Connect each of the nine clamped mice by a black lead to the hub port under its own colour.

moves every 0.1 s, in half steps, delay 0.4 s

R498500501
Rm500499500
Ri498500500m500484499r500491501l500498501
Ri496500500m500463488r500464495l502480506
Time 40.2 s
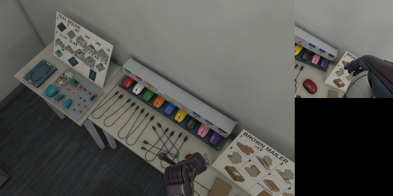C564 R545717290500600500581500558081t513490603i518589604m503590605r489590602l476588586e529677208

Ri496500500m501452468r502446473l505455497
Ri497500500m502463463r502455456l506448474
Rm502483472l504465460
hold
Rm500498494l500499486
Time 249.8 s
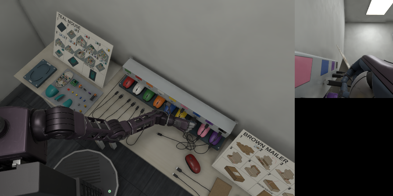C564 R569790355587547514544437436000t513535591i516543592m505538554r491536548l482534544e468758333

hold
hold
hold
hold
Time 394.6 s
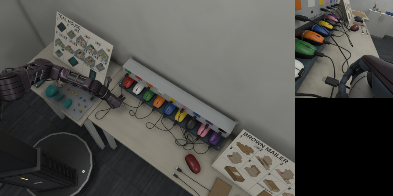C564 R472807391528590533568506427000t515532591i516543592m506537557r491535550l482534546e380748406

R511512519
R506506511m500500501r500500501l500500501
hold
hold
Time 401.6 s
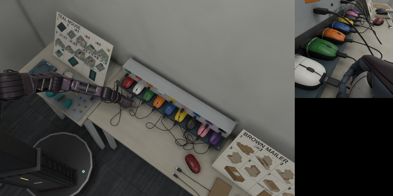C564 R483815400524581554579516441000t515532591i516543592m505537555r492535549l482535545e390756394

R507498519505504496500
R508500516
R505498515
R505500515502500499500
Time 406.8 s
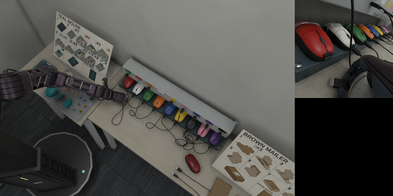C564 R469824407506595530598500481007t514525591i515553591m505537563r492533555l482533550e383753400

Rt503524485m500500497r500500498l501501498
Rt502521488i504481488m500500497r500500498
Rt501517491i503484491r500500498l500500498
Rt500514493i502486493m500500497r500500498l500500498
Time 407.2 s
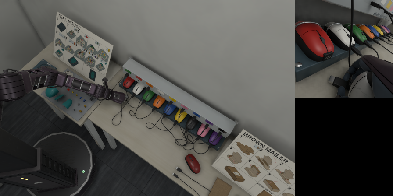C564 R469824407506595530598500481005t515526590i515551591m505537561r492534554l482533549e383753400

Rt501517491i503484491r500500498
Rt501519489i503481489m500500497r500500498l500500498
Rl502497503
Rt502519489i503482488m500500499
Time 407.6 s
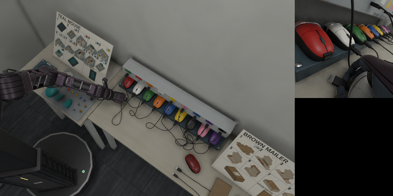C564 R469824407506595530598500481004t516526591i515551591m505537557r492534551l483534547e383753400

hold
Rl501499502
hold
hold
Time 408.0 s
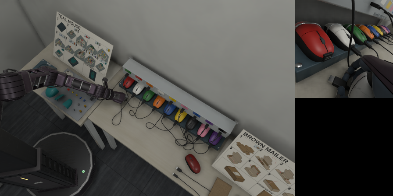C564 R469824407506595530598500481004t515526591i515550592m505537554r492533549l483533545e383753400

hold
hold
hold
hold
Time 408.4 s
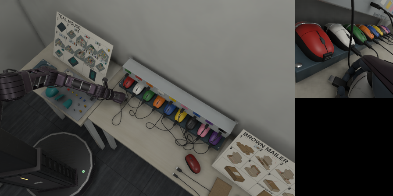C564 R469824407506595530598500481004t515526591i515550592m505537554r492533549l484530549e383753400

R492494503500506500500
R481488507500514500500
R462482513502528499500
R444478515500540500500
R431468507500550500500
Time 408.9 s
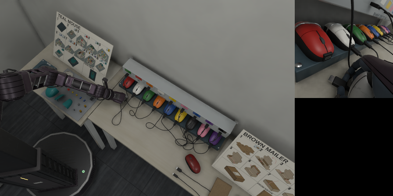C564 R469824407506595530598500481005t516526591i515550592m505537554r492533549l484530549e383753400

R432454492500550500500
R446438468500536500500
R468422450498522501500
R493410432
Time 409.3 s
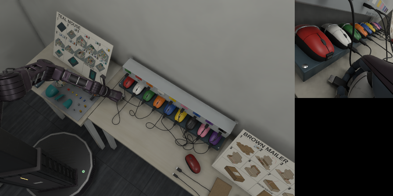C564 R463821409510595530594500466004t516526591i515550592m505537554r492533549l484530549e379746408

R516408431
R544416432
R567428438
R586440442e587504499
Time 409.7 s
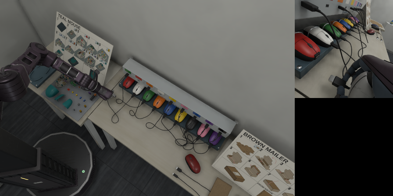C564 R453811405517595526583500444004t516526591i515550592m505537554r492533549l484530549e373731419

R595448445e602502494
R602460452e610502487
R607470454e613502477
R611478459
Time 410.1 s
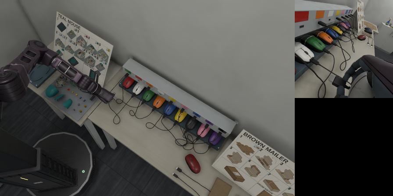C564 R460795393517595525582500443004t516526591i515550592m505537554r492533549l484530549e376730420

R614484462
R614492475
R616496491
R608504513
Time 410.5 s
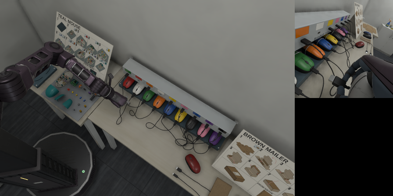C564 R479787383517595525582500443004t516526591i515550592m505537554r492533549l484530549e396730418

R597510529
R575512537
R552512539
R533510535
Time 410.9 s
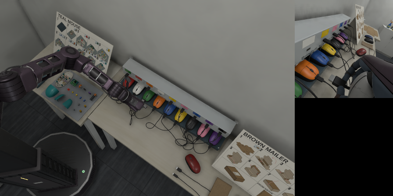C564 R501786378517595525582501443004t516526591i515550592m505537554r492533549l484530549e416729410

R521510531
R510504518
R503502508
hold
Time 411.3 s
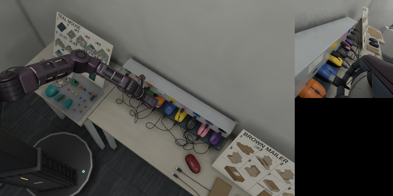C564 R517788384517595525582500443004t516526591i515550592m505537554r492533549l484530549e428725403

hold
R496498499
hold
hold
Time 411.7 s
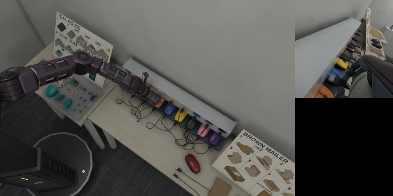C564 R520789388517595525582500443004t516526591i515550592m505537554r492533549l484530549e430724401

R496500501494504500500
R497502503489508500500
R498500505489506498500e502500499
R499498504
R501498504
R501498504
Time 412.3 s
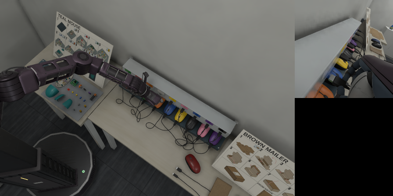C564 R520789388518595524582500442004t516526591i515550592m505537554r492533549l484530549e430724402

R502498506500502500500
R502498506
R503498508500506500500
R502498506500510500500
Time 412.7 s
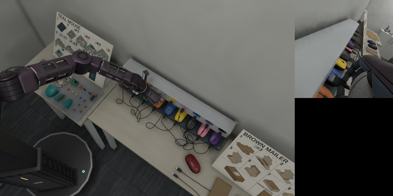C564 R520790389519596519580496440004t516526591i515550592m505537554r492533549l484530549e430724402

R503498509500510500500
R501498510500508500500
R503498508500506500500
hold
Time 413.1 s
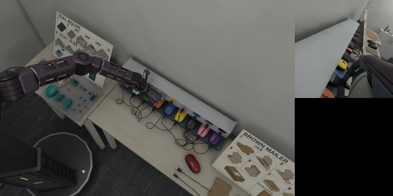C564 R521790390519596519579496439004t516526591i515550592m505537554r492533549l484530549e430725401

hold
hold
hold
hold
